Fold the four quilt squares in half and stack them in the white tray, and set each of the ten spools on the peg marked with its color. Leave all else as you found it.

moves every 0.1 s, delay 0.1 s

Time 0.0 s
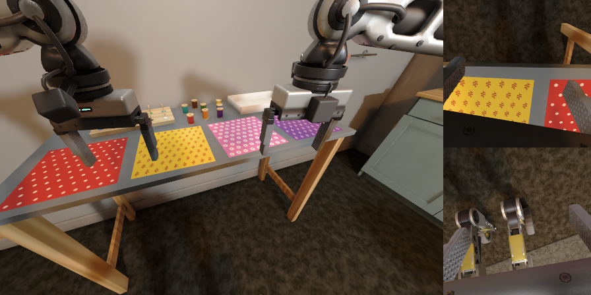C537 R535550312500600500599500513110e602506286 L449551305500600500401500486110e389509267

hold
R500498500 L500498500
R500492500e500492500 L500492500e500492500
R500484500e500483500 L500484500e500483500
R500477500e500478500 L500477500e500478500
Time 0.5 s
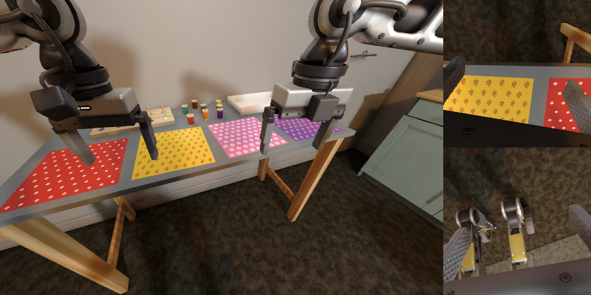C537 R535550312500600500599500513110e601506286 L449551305500600500401500486110e389509267

R500473500e499477500 L500474500e501477500
R500476500e500478500 L500476500e501478500
R500479500e500479500 L500479500e500479500
R500480500e500480500 L500480500e500480500
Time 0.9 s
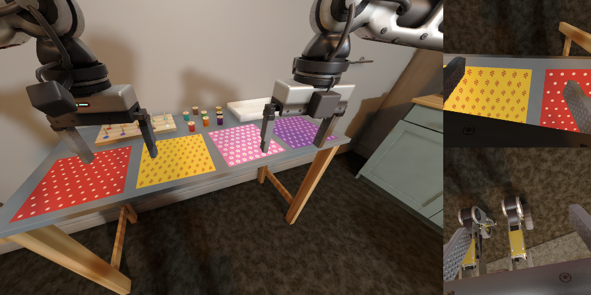C537 R535549312500600500599500513110e601506286 L449550305500600500401500486110e389508267

R500481500e500481500 L500480500e500480500
R500481500e500481500 L500481500e500481500
R500482500e500481500 L500482500e500481500
R500486500e501482500 L500486500e499483500
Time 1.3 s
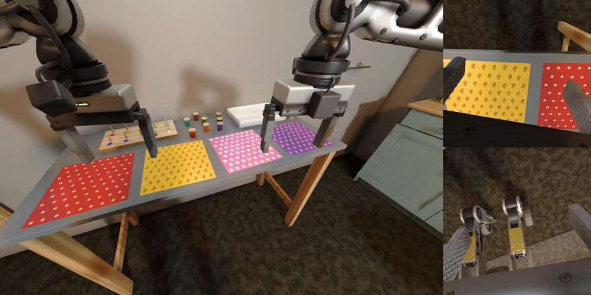C537 R535549312500600500599500513110e601507286 L449550305500600500401500486110e389509267

R500493500e501488500 L500493500e499489500
hold
hold
L500499500
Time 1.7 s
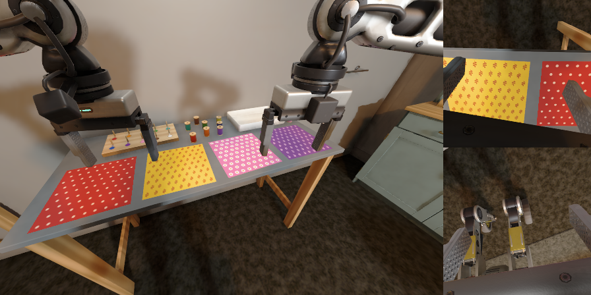C537 R535550312500600500599500513110e602506286 L449551305500600500401500486110e389509267

hold
hold
B503500506
B510500519
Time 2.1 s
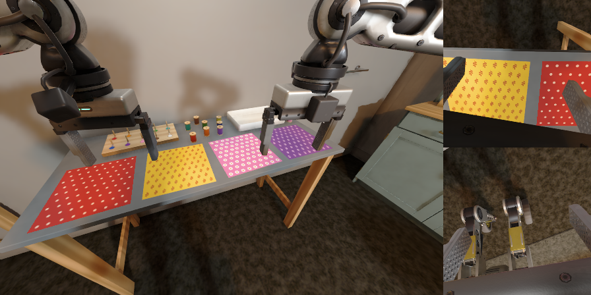C537 R535550312500600500599500513110e601506286 L449551305500600500401500486110e389509267

B519501534
L499501501 B527501547
R498500501 B532501558
L499500500 B536502565
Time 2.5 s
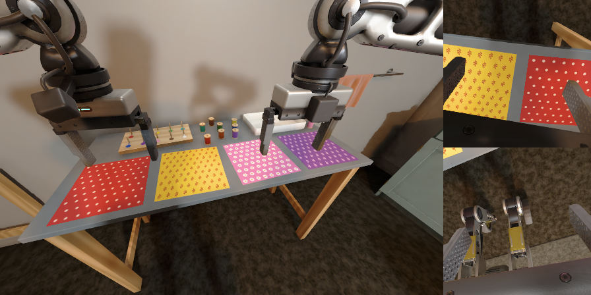C537 R535550312500600500599500513110e603506281 L449551304500600500401500486110e390509267

B538503569
B539503570
B537502567
R500500500 B533502560
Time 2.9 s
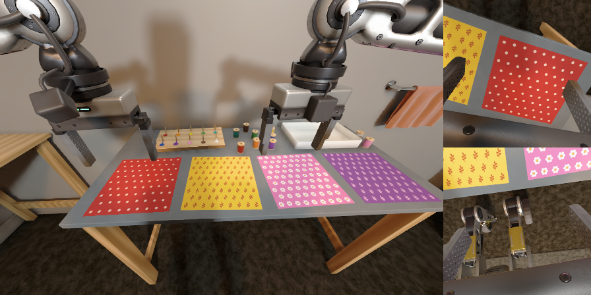C537 R535550312500600500599500513110e601506286 L449551304500600500401500486110e389509266

B527501550
B520501538
R501500499 B512501523
B505500509
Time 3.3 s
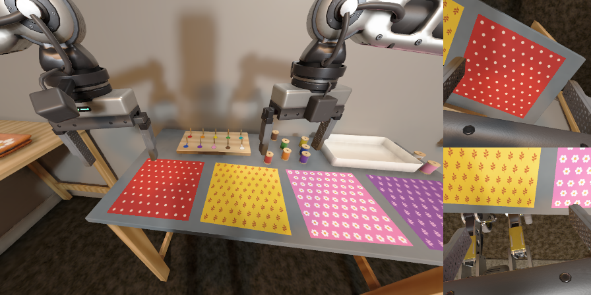C537 R535550312500600500599500513110e602506285 L449551304500600500401500486110e389509266

R502499499 L501499500
R502499499
hold
R499500500
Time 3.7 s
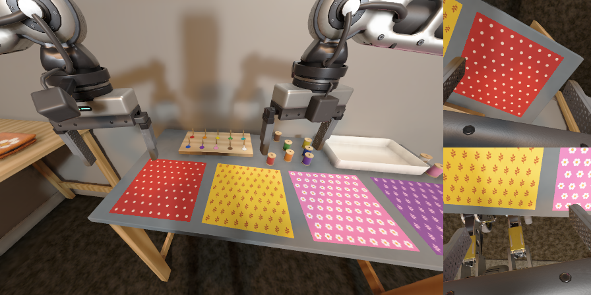C537 R535550312500600500599500513110e602506286 L449551305500600500401500486110e389509267

hold
hold
R498501501500502500500 L499501501500499500500
R495503501500504500497 L498503503500497500497
R491506503499507500500 L496506505500494500500
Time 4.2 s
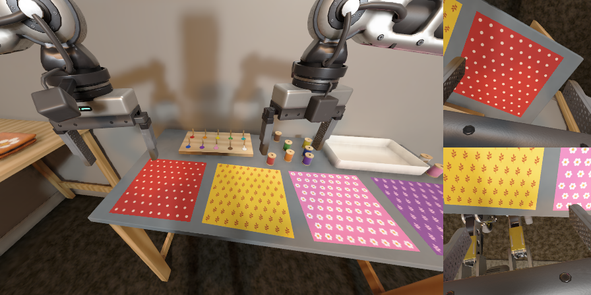C537 R534551312500600500599500510107e601506286 L449552305500600500401500484107e389509267

R487508504499511501496 L494508507499492499496
R483510505500514501500 L493510508499490499500
R482512506499515501497 L492511509499489499497
R481512506499516501500 L491512510499489499500
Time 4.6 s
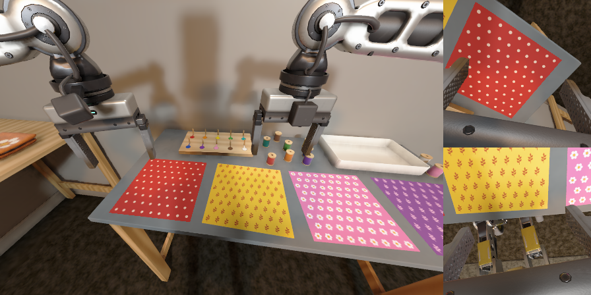C537 R528554314499600499600501494100e596505290 L446555308501600499404501472100e388511267

R481512506499516501496 L491512511500488499496
R481512506499516501500 L492511510500488499500
R481512506500516501497e484496508 L492512510499489499497
R481512507500516501500 L492512510499489499500
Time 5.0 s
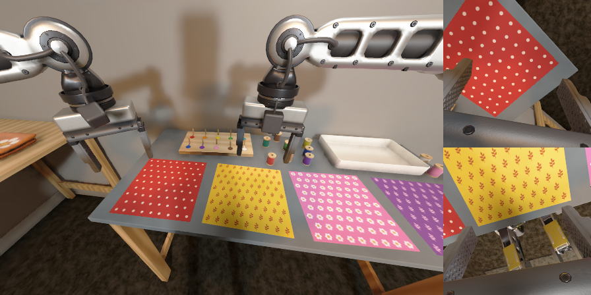C537 R519560317497600498594502466093e589504295 L442561313503600498411502454093e387514267

R481511506499515501497 L491511510499488499497
R481512506499515501500 L491511510500488500500
R481512506499516501496 L492512511500488500496
R481512506500516502500 L492512510499489499500
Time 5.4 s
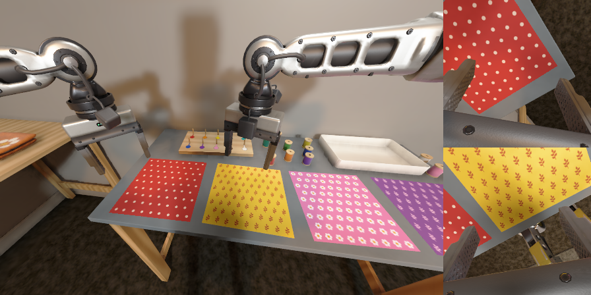C537 R511565319496600497585502447086e581505299 L439565317504600498420502440086e386517267

R481512506500516502497 L492512510499489499497e500502501
R481512506499516501500 L491511510500488499500
R481512506499516501496 L492511511500488499497
R481512507499516501500 L491512510499489499500
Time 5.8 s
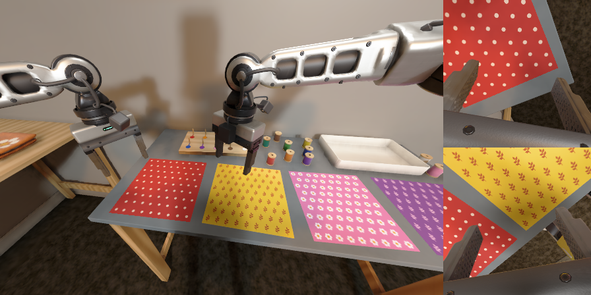C537 R502571322493600498567503426079e574506302 L434571322506600497434502425080e386518268

R481512507499515501497 L492512510499489499496
R481512506500515501500e481500505 L492511510500488499500
R481512506500516501497 L492511510499488500497
R481511507499516501500 L491512510499489500500
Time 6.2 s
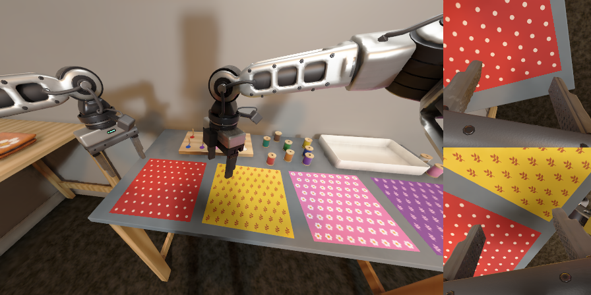C537 R495576325492600498550503413073e565507305 L431576326508600497446502416073e386521269

R481512507499516501496 L492512511500489499496
R481512506499516501500 L492512511500488499500
R481512506500516501497 L492512510499488499497
R481512507500516501500 L492511510499489499500
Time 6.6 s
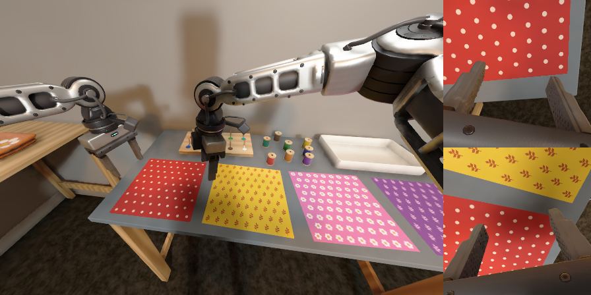C537 R485582328490600499524501403066e557509307 L427582332510599497464501407066e387524270

R481512506499516501496 L492511510499489499497
R481512506499515501500 L491512511500488500500
R482513506500515501500 L492513510500488500497
R484517506500514501500 L493517508500490499500
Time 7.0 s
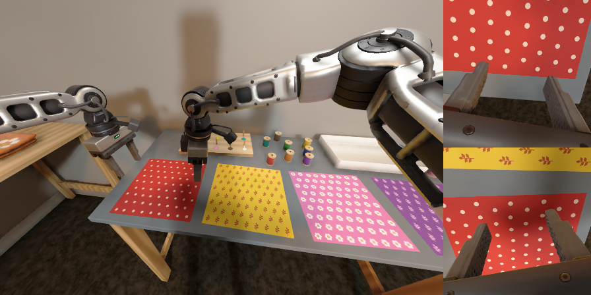C537 R477587331489599500500500400062e548513308 L424587336511599498481500402060e388526272

R487521505500512501500 L495521507500492499500
R492525503500507501500 L496525505
R497527501500502500497e492510501 L498526502500499500500
R499521500500500500497e495508501 L499521500
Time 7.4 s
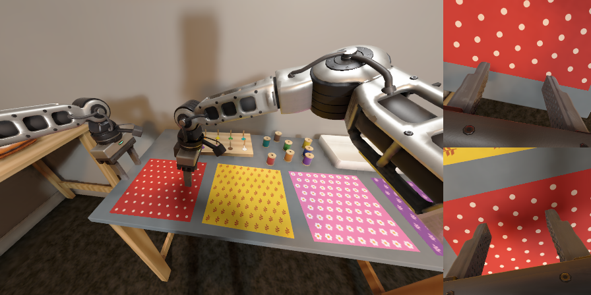C537 R473598332488599501489500401059e543518309 L422598338512599499489500401060e388531273

R500513500 L500513500
R500506500 L501506500
L500502500
hold
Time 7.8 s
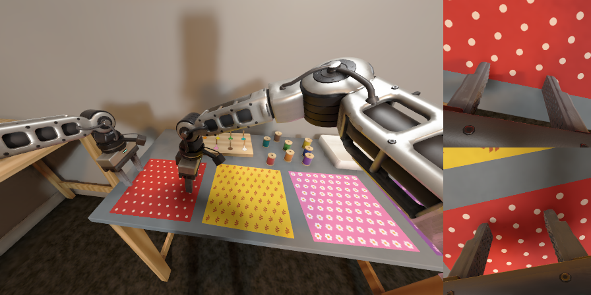C537 R473602332488599501489500401059e542520309 L422602338512599499488500401060e389533273

hold
R501501500 L501501500
R502504500 L501504500
R502508501 L501508501500499500500
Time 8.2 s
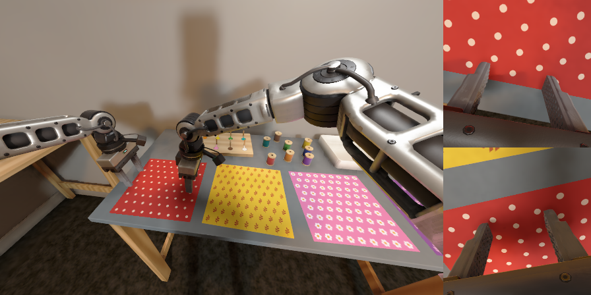C537 R473602332488599501489500401059e543520309 L422602338512599499488500401060e389533273

R502510501 L501509501
R502508501 L502508501
R501505501 L501506501
hold
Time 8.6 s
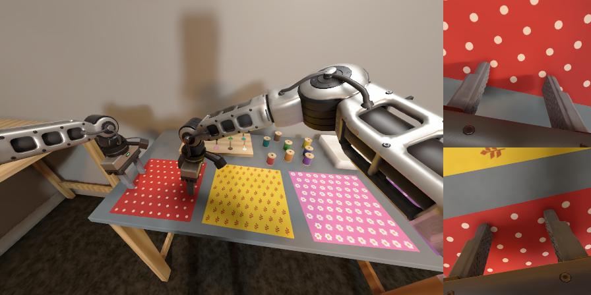C537 R474606333488599501489500401059e543522310 L422606339512599499490500401060e389534274

hold
hold
R500501500 L501500500
R500502500 L501502500
R500503500 L501504500
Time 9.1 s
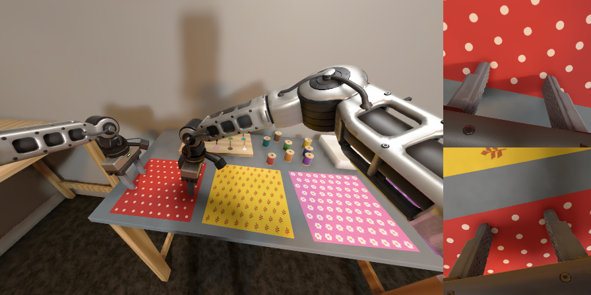C537 R474606333488599501489500401059e543522310 L423606339512599499489500401060e389535274

R500503500 L500504500
R499504500 L500504500
L500505499
R500504500500500500495 L500505499500500500494
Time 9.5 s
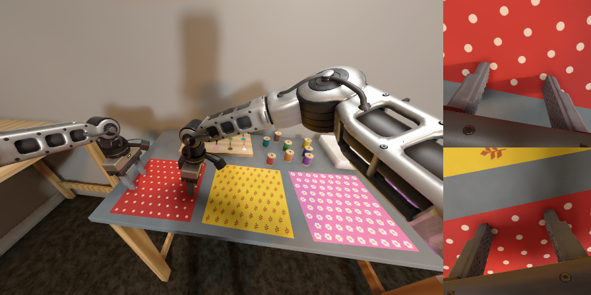C537 R474606333488599502489500401059e542523310 L423607339512599499489500401060e389535275

L500504500
R500503500
hold
R500503501500500500493 L500504501500500500493
hold
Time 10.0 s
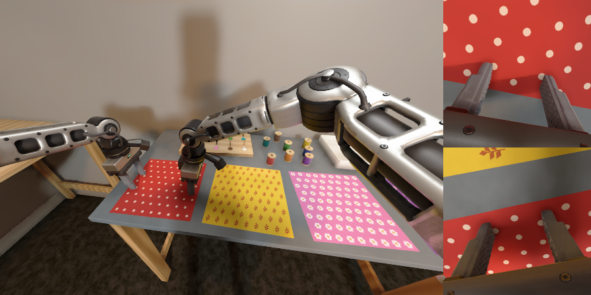C537 R474606333488599502489500401047e542523310 L423607339512599499489500401048e390535275

R500503501 L500504500
hold
R500503501500500500494 L500503500500500499494
hold
L500504500
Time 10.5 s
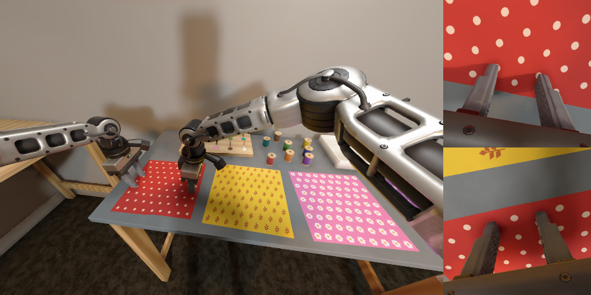C537 R474606333488599501489500401042e542523310 L423606339512599499490500401042e390535275

hold
R500503501500500500494 L500504500500500500493
hold
hold
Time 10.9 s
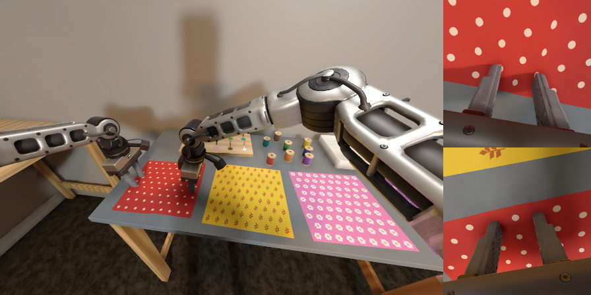C537 R474606333488599501489500401036e542523310 L423607339512599499490500401036e389535275

hold
R500503501500500500493 L500504501500500500494
hold
hold
R500504500
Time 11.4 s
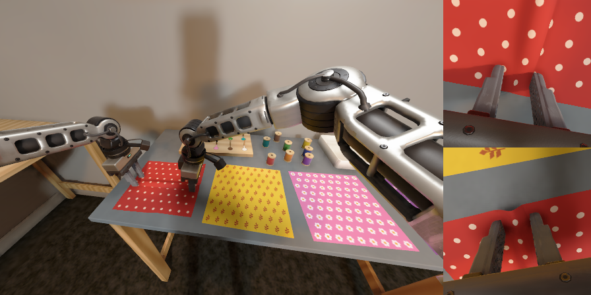C537 R474606333488599501489500401029e542523310 L423607339512599499490500401030e390535275

R500504500500500500494 L500504500500500500493
hold
R501503501
L500505500
R500503501500500500494 L500505500500500499494
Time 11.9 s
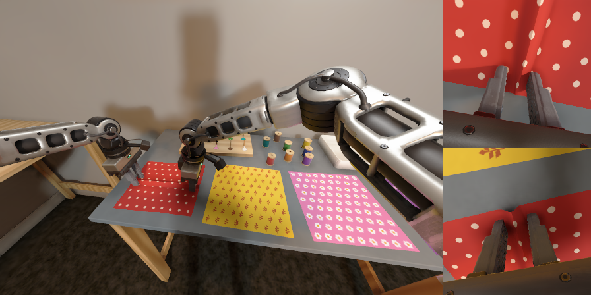C537 R474606333488599502489500401024e542523310 L423607339511599499490500401024e390535275

L500504500
hold
R500504501
R500504501500500500493 L500505500500500500493
R501503501
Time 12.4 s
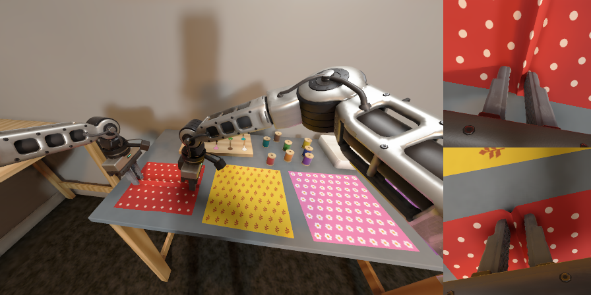C537 R474606333488599502489500401011e542523310 L423607339512599499490500401012e389535275

hold
R500504501
R500504501500500500496 L500504501500500500496
hold
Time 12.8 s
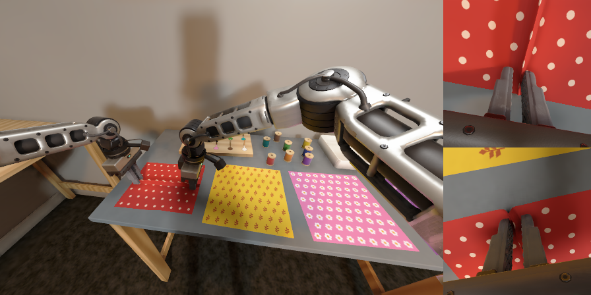C537 R473606333487599502489500401005e542523310 L423607339512599499490500401006e389535275

hold
R501503500
R501503500499500500495 L500505500500500499495
hold
R501504501500500499500 L500504500
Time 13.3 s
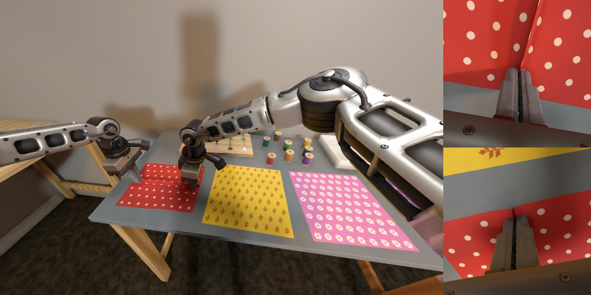C537 R474606333487599501489500401002e543523310 L423607339512599499490501401002e389535274

hold
hold
R501503501 L500505500
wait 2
R501501501 L500502500
R501498501 L500499500
R501491501 L500493500
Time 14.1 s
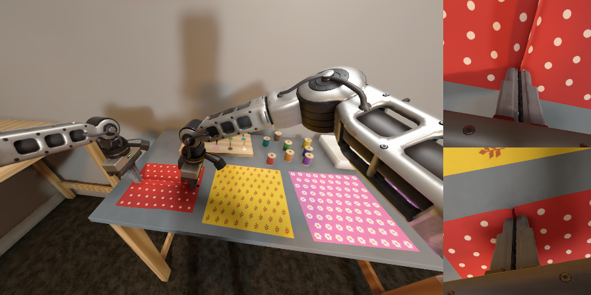C537 R474606333488599501489500401002e543522310 L423606338512599499490500401002e389535274

R500484500 L500485500
R500480499 L499479500
R500479499 L499478500
R500477500 L500478500499500501500
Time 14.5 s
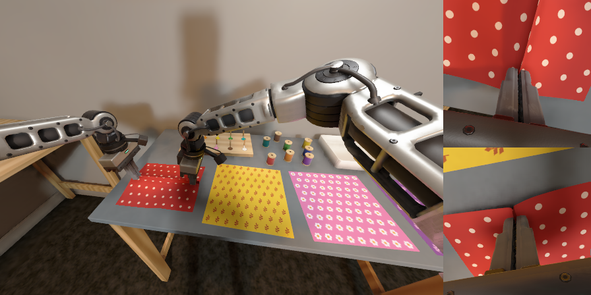C537 R474599333488599501489500401002e544518309 L423599338513599499490500401002e389532273

R500477501 L500478500
R500477501 L500477501
R500478500 L499477500
R501478500 L499477500
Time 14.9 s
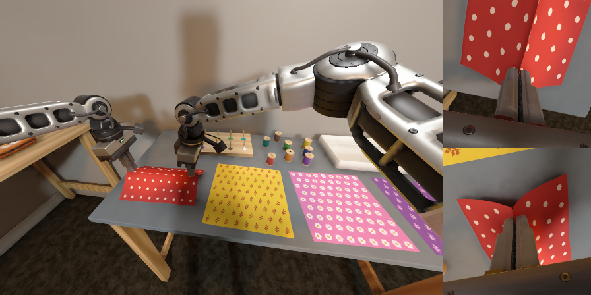C537 R474588333488599501489500401002e545513308 L423588339512599498490500401002e389528273

R500478500 L500477500
R500477500 L500477501
R500477500 L500478500
R500477500 L500478500
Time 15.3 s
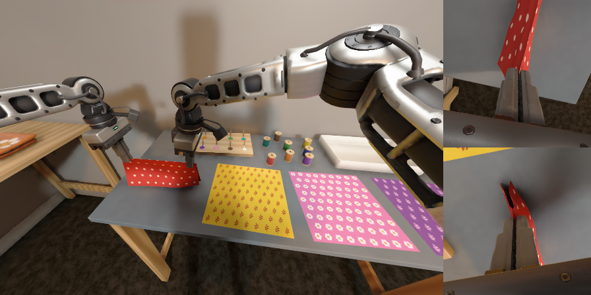C537 R474577333488599501489500401002e546509307 L423578339512599498490500401002e389524273

R501478500 L500477500
R500478501 L500477500
R500478501 L500478500
R500480500 L500480501
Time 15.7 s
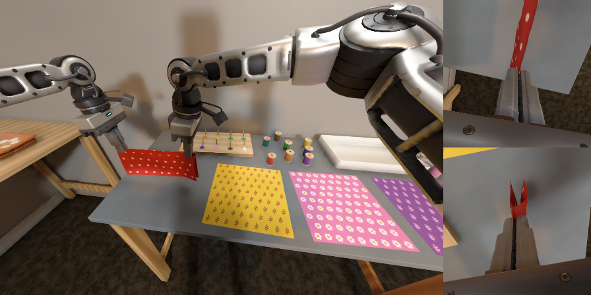C537 R474569333488599501489500401002e547505305 L423569339512599498490500401002e390520273

R500483500 L500483501500501500500
R500488500 L500488500e503491500
R500493500e499494497 L499493500
R500497500
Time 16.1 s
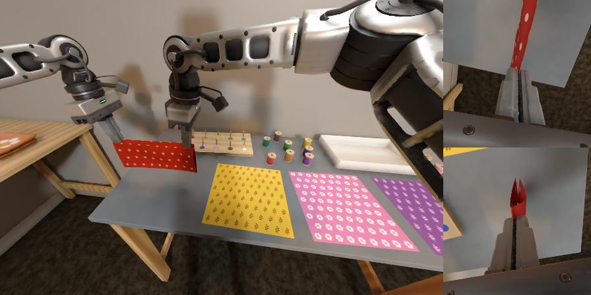C537 R474562333488599501489500401002e547502304 L423562339512599498489500401002e391516273

hold
hold
L500500500
hold
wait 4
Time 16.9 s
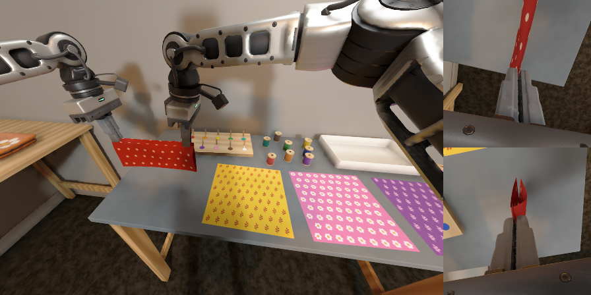C537 R474562333488599501489500401002e546502304 L423562339512599498489500401002e391516273

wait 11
B500500498
B500500493
B500500486
B500500480
R501500500 L501500500 B500500473
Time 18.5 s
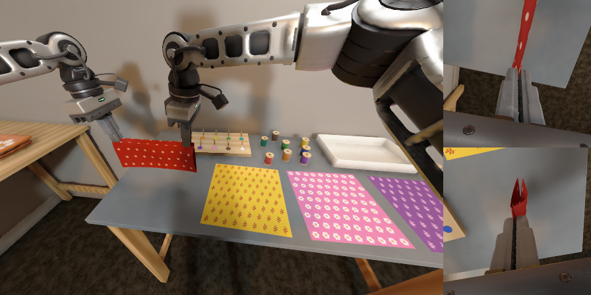C537 R474562333488599501489500401002e547502303 L423562339512599498489500401002e392516274

B500500467
B500500461
B500500456
L500500501 B500500451
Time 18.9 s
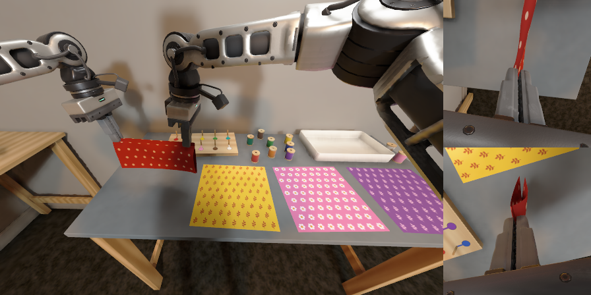C537 R474562333488599501489500401002e548502303 L423562339512599498489500401002e392516275

R501500500 B500500446
L501500500 B500500440
B500500436
B500500432
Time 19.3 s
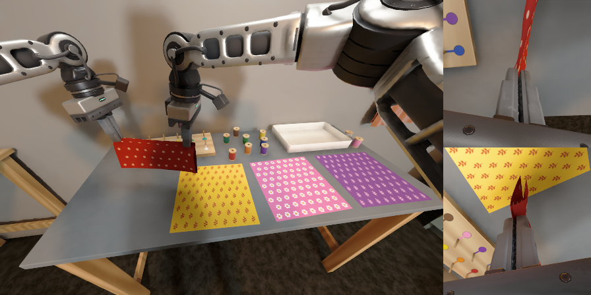C537 R474562333488599501489500401002e549502302 L423562339512599498489499401002e393516276

B500500429
B500500425
B500500422
R501500500 B500500420
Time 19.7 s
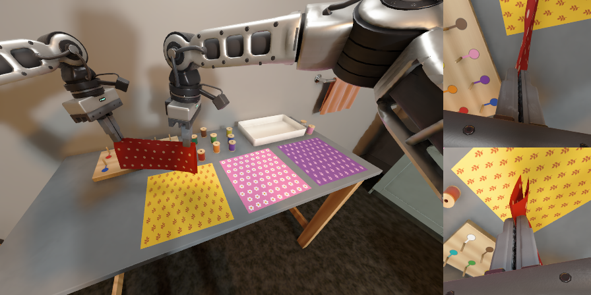C537 R474562333488599501489500401002e550502302 L423562339512599498489499401002e393516276

L501500500 B500500419
B500500418
L500500500 B500500417
B500500416
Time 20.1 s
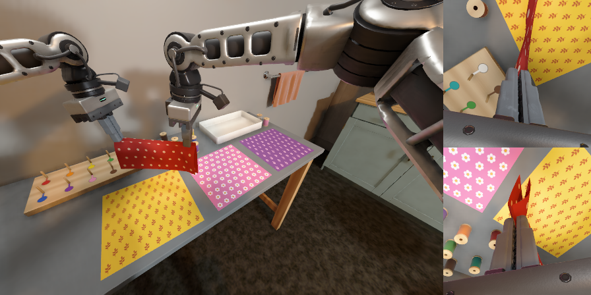C537 R475562333488599501489500401002e547502304 L423562339512599498489499401002e392516273

B500500416
B500500417
B500500419
B500500421
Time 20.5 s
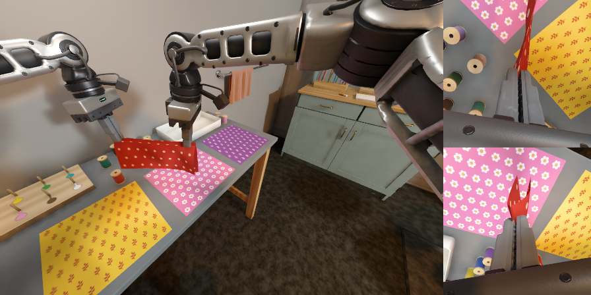C537 R474562333488599501489500401002e547502304 L423562339512599498489499401002e392516273

B500500423
B500500425
B500500428
B500500432
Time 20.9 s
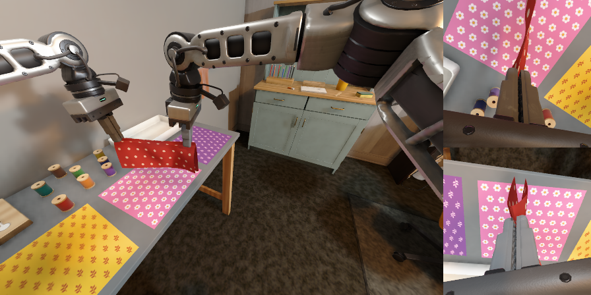C537 R474562333488599501489500401002e547502304 L423562339512599498489499401002e391516273

B500500437
B500500441
B500500445
R499500500 L499500500 B500500450
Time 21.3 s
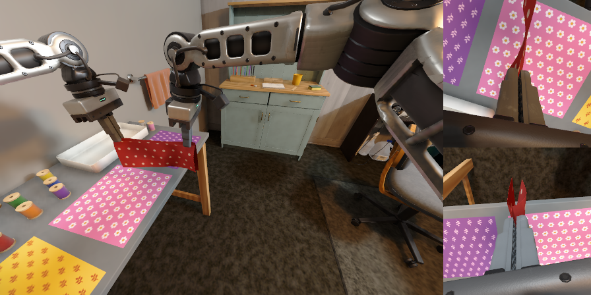C537 R474562333488599501489500401002e549502303 L423562339512599498489499401002e393516275

B500500456
B500500462
B500500468
B500500474
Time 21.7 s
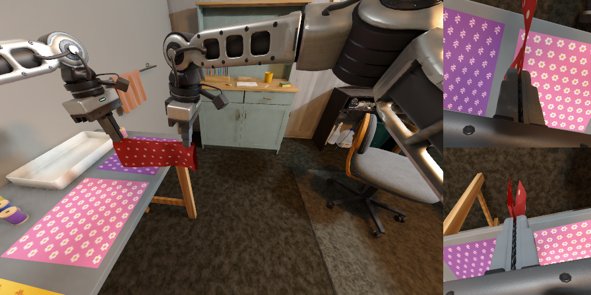C537 R474562333488599501489500401002e548502303 L423562339512599498489499401002e392516274

L499500499 B500500480
B500500486
R499500500 B500500493
B503500498
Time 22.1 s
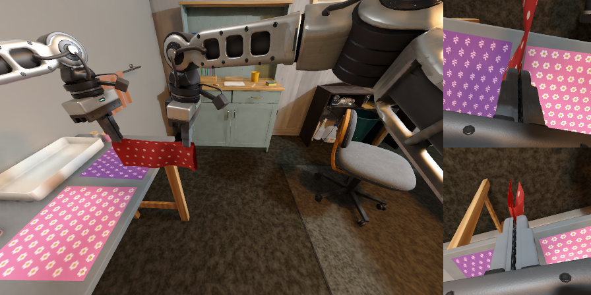C537 R474562333488599501489500401002e547502304 L423562339512599498489500401002e391516273

L499500500 B512500500
B525500500
B538500500
B549500500
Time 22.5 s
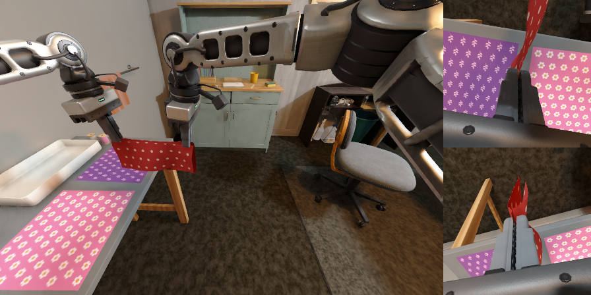C537 R474562333488599502489500401002e546502307 L423562339512599499489500401002e391517275

B556500500
B560500499
R500500500 B562500499
B560500500
